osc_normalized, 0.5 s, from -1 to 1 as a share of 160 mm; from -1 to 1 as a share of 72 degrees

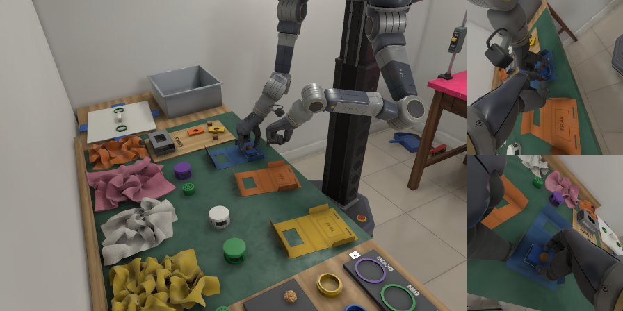R 486 -18 839, 0 0 -100, 96 -28 0, 21, tips 15 22 124, 15 72 126, 6 45 63, -10 43 56, -22 41 51. L 473 133 892, 25 9 -96, -8 99 7, 0, tips 33 -78 95, 29 -110 121, 5 -40 64, -10 -37 59, -22 -38 54. Base. Camera 1137 825 1523, -47 -68 -56, -80 60 -6

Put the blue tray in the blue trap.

[0.001, -0.003, -0.010, 0.000, 0.000, 0.000, 0.41, -0.006, -0.112, 0.014, -0.011, 0.112, 0.015, 0.000, 0.000, 0.000, 0.000, 0.000, 0.000, 0.000, 0.000, 0.000, 0.000, 0.000, 0.000, 0.000, 0.000, 0.000, 1.00, 0.000, 0.000, 0.000, 0.000, 0.000, 0.000, 0.000, 0.000, 0.000, 0.000, 0.000, 0.000, 0.000, 0.000, 0.000, 0.000, 0.000, 0.000]
